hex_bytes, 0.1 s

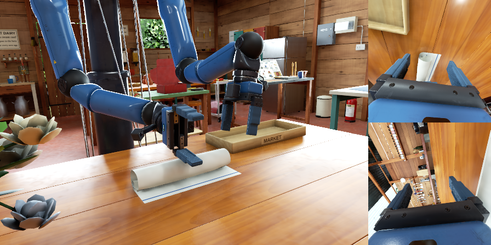R 16 168 554, 48 10 -87, -5 99 9, 94. L 137 184 696, -18 96 -20, 50 -9 -86, 94. Base. Camera 284, -1 22 97, 100 5 0

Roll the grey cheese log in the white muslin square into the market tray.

7FC80F7627E47FE802000800800800800800800000800800800
